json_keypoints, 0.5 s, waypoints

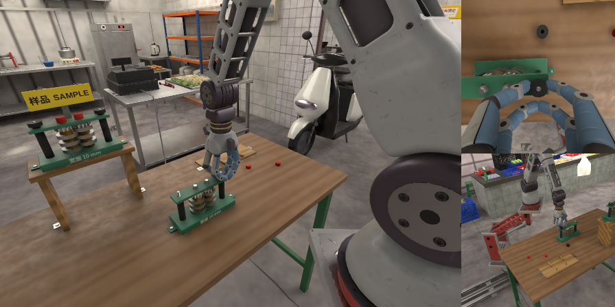R 558 -353 120, 0 0 -100, -76 -65 0, 21, tips 19 -18 146, 18 19 147, -18 5 142, -18 -5 142. Base. Camera 501 223 516, 5 -87 -49, -100 -5 -2
{"arm": {"points": [558.2, -353.3, 240.0, 573.4, -339.8, 120.0, 542.0, -366.7, 120.1], "thumb": [18.6, -17.8, 145.8], "index": [18.4, 19.4, 146.7], "middle": [-18.4, 4.9, 141.5], "ring": [-18.4, -5.3, 141.7]}, "base": [0.0, 0.0, 0.000]}

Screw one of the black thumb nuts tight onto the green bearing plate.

{"arm": {"points": [562.0, -348.5, 239.9, 573.9, -343.7, 119.8, 548.8, -352.0, 119.9], "thumb": [18.5, 5.2, 134.7], "index": [18.4, -16.4, 128.1], "middle": [-18.4, -14.8, 129.9], "ring": [-18.4, 14.3, 130.2]}}
